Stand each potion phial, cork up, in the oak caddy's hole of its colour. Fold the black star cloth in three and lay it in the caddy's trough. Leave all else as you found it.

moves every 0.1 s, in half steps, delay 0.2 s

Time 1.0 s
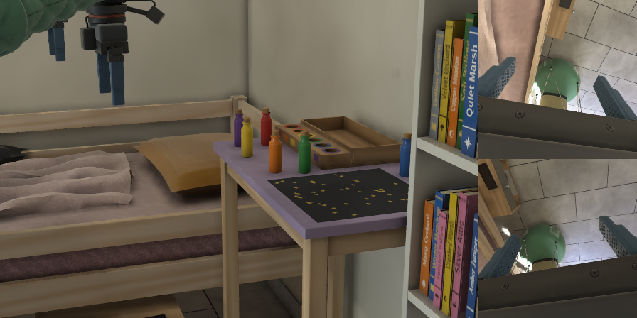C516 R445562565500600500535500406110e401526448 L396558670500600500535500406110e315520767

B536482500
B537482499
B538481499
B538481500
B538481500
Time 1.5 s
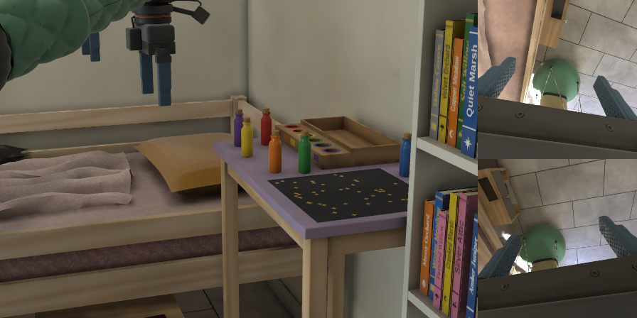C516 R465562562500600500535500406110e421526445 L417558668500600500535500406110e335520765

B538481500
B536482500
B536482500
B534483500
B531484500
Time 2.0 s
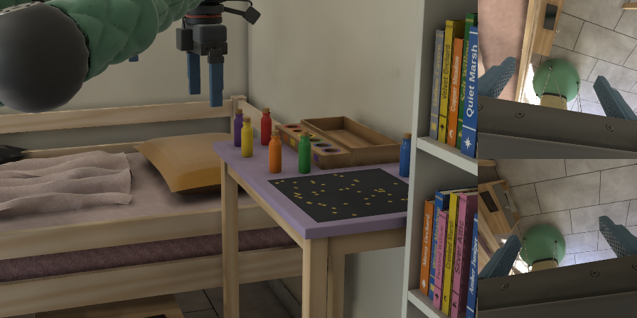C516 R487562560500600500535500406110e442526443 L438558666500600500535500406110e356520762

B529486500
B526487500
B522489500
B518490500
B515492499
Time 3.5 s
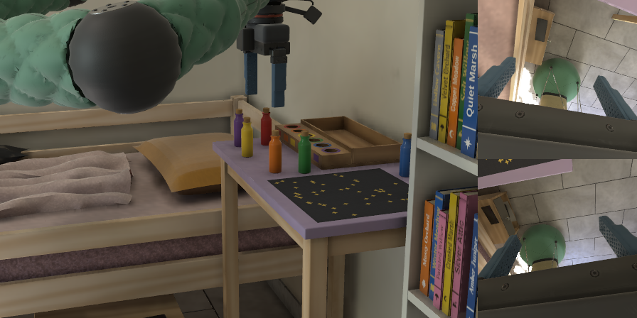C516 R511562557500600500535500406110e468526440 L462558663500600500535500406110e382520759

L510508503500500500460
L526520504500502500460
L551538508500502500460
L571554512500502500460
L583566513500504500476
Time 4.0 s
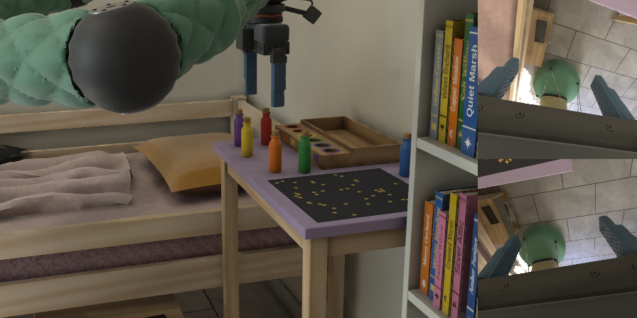C516 R510562557500600500535500406110e468526440 L466561663500600500534500406091e384521759

L585564513500504498500e548532474
L585564513500504498500e549530472
L585564513e551538470
L583564513500504498500e551538468
L579560513e549532466
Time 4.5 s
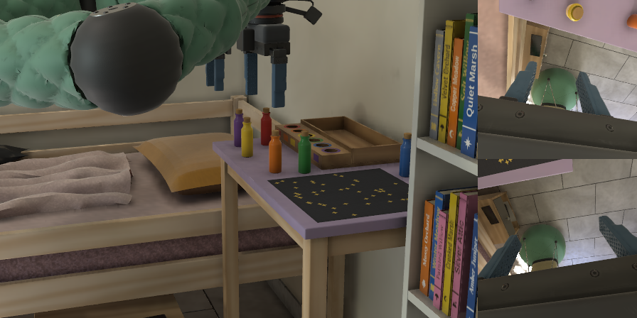C516 R511562557500600500535500406110e468526440 L488578667499600500531500405056e395528754

Re507502509 L561548511500502498500
L540528505e528522480
L518508504
hold
hold
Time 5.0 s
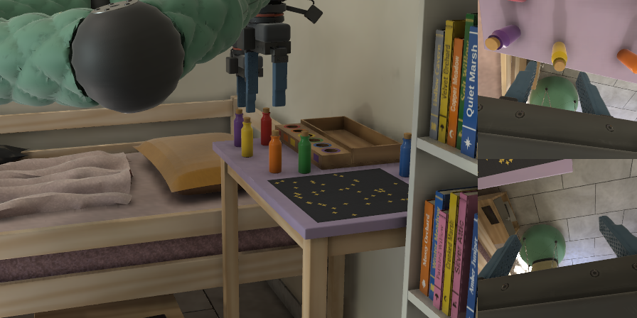C516 R511562557500600500535500406110e468525440 L504590669499600500530500404056e404534747

hold
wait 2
L498496502
L496494502
hold
hold
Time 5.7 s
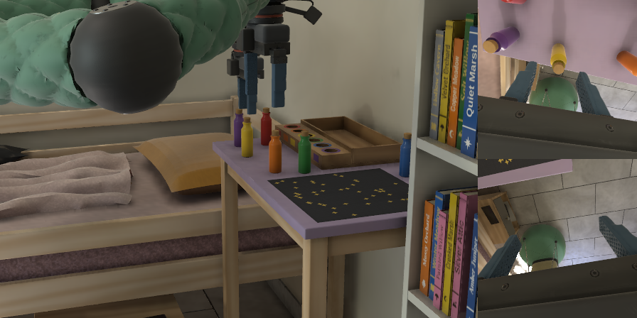C516 R511562557500600500535500406110e468526440 L504591669500600500530500404056e404535747

hold
L498514500
L498532500
L500556498500502500500
L500568498
L500562498
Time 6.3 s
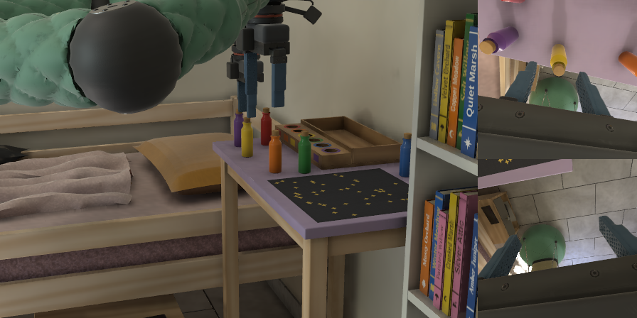C516 R510562557500600500535500406110e468526440 L504594669500600500530500404056e404537747

L500542500498500498500e511522491
L498520500e509512493
hold
hold
hold
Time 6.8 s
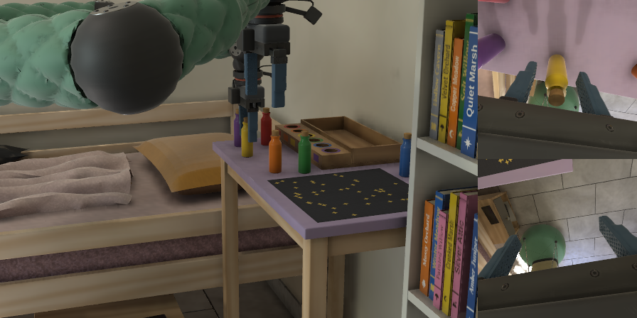C516 R511562557500600500535500406110e468526440 L505608668500600500529500404056e405543747

L498498502500500500463
hold
hold
hold
hold
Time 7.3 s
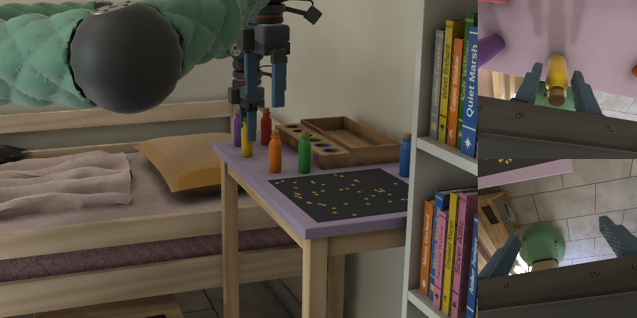C516 R511562557500600500535500406110e468526440 L505607669500600500529500404031e405543747

hold
L498494500
L498484500500500500490
L498468500
L500442502
L507424507
L535430517e522470482
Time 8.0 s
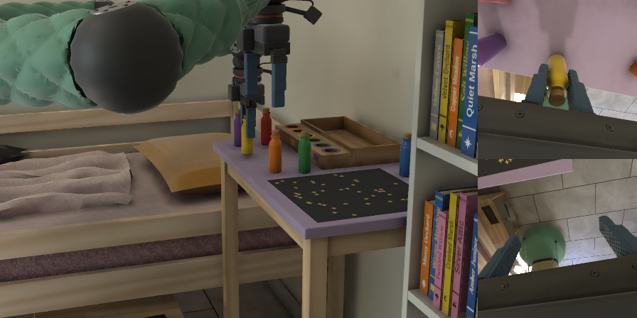C516 R511562557500600500535500406110e468526440 L505605668500600500529500404027e405542747

L564452530
L581478539
L589490542
L589498542502500498500e554504450
L587500542e553500448
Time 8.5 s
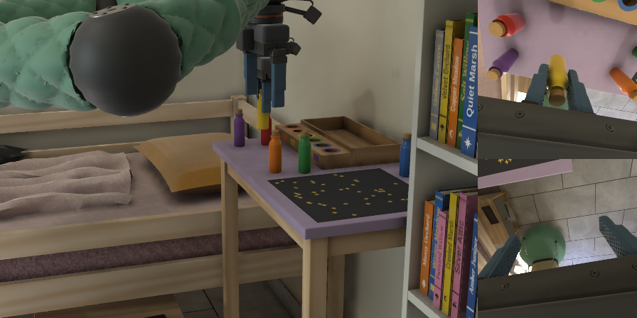C516 R511562557500600500535500406110e468526440 L517591674499600499529500404027e410536742

L575500537
L562506531
L542512520
L521518512
L505512506
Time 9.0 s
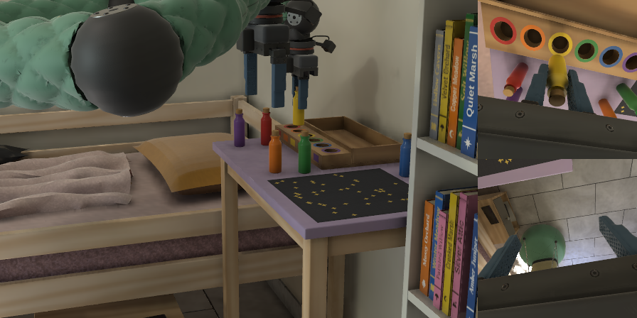C516 R511562557500600500535500406110e468526440 L538592684499600500529500404027e420536732

hold
hold
hold
L500508496
L503522494
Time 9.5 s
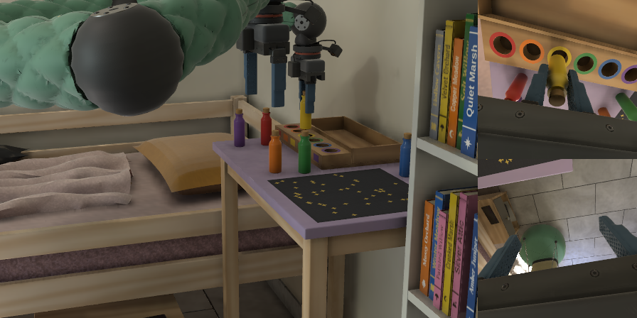C516 R510562557500600500535500406110e468526440 L541595685500600500529500404027e422538731

L501532494
L498536500
L496534502
L498528502
L498516500
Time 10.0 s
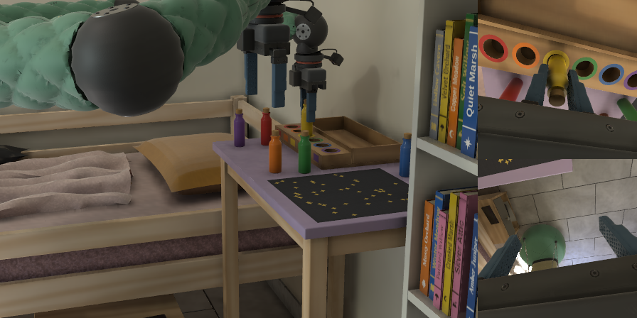C516 R511562557500600500535500406110e468526440 L542601684500600500529500404027e423541730

hold
hold
L498498500500500500510
hold
hold
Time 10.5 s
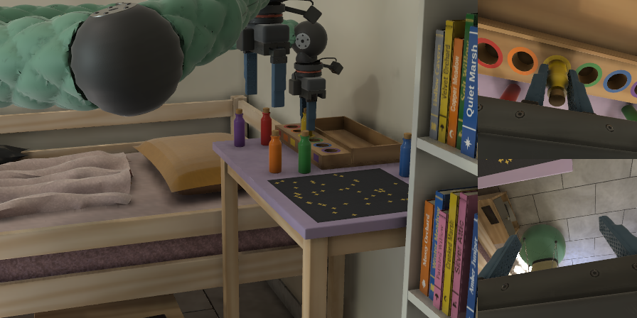C516 R510562557500600500535500406110e468526440 L542605684500600501529500404027e423543730

hold
L496494502
L496480502
Re507502509 L496460502e511486487
L496428502e511472489
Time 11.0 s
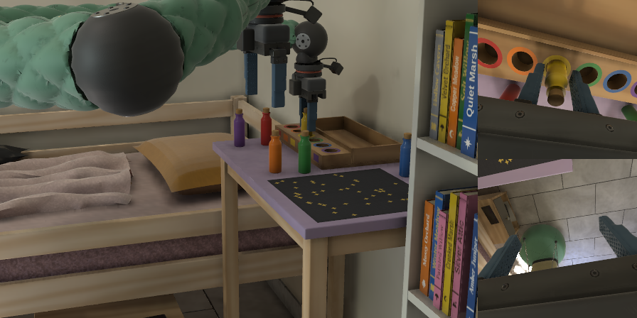C516 R511562557500600500535500406110e468526440 L542605684500600501529501404037e423543730

L490406505e504462494
L458428519e478476522
L423464536e452494550
L403494550498498500500e432506566
L404506548
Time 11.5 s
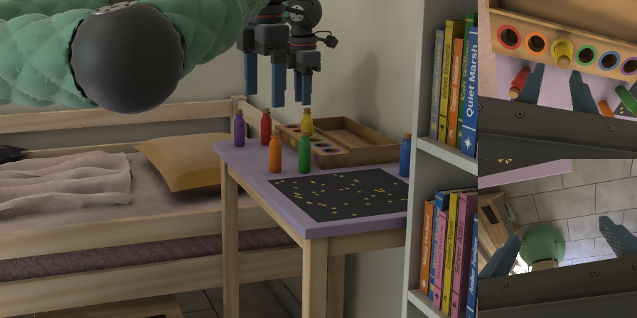C516 R511562557500600500535500406110e468525440 L536589686500600501529501404037e420535733

L425510538
L448508524500500502500
L475504510
hold
hold
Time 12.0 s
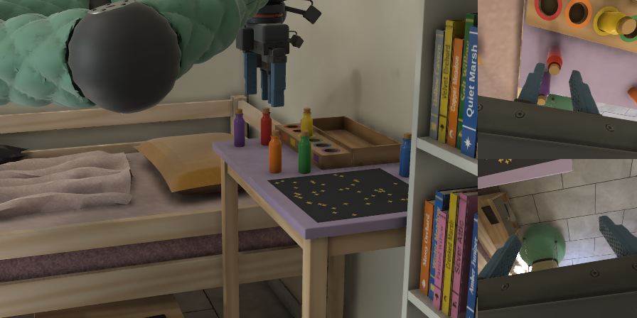C516 R510562557500600500535500406110e467526440 L518590695501600500529500404037e403536748

hold
hold
L496496502
hold
L496496502
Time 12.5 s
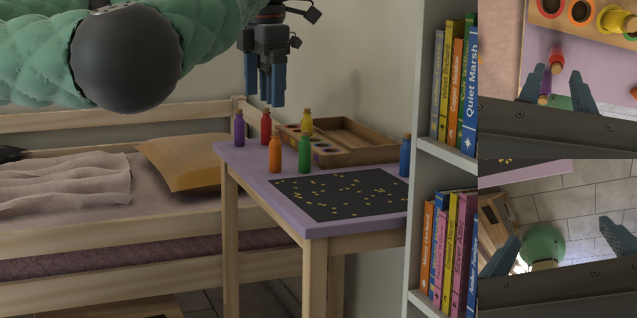C516 R510562557500600500535500406110e468526440 L517591695500600500529500404037e402536749

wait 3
L498512500500500500520
L498532500
L498556500
L498566502e509534493
L496564502e509530493
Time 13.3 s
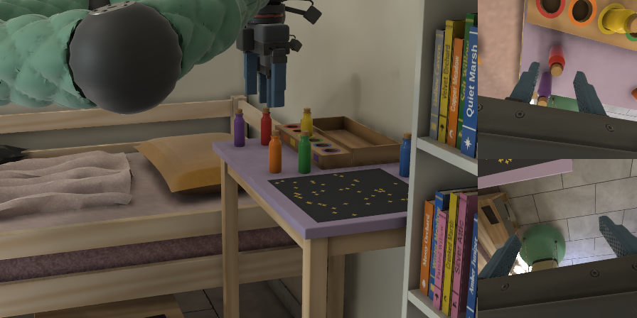C516 R510562557500600500535500406110e468526440 L517594695500600500529500404057e402538749

L498542502
L496522500
hold
hold
hold
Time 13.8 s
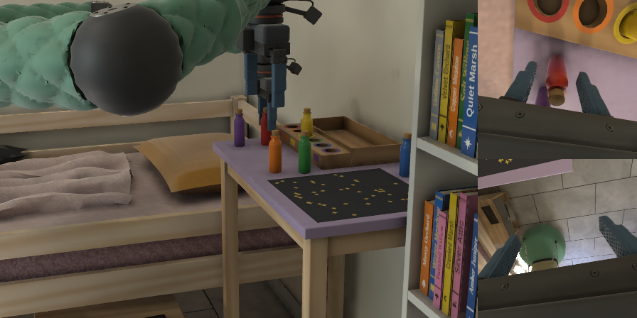C516 R511562557500600500535500406110e468526440 L517607695500600500529500404057e402543749

hold
hold
L500498500
hold
hold
hold
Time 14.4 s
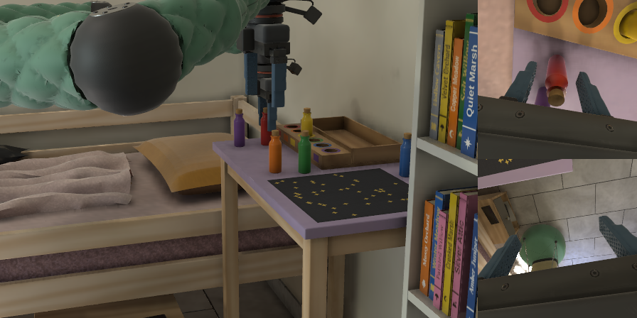C516 R511562557500600500535500406110e468526440 L517607695500600500529500404057e402544749

L498498502500500500463
hold
hold
hold
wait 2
L498490500
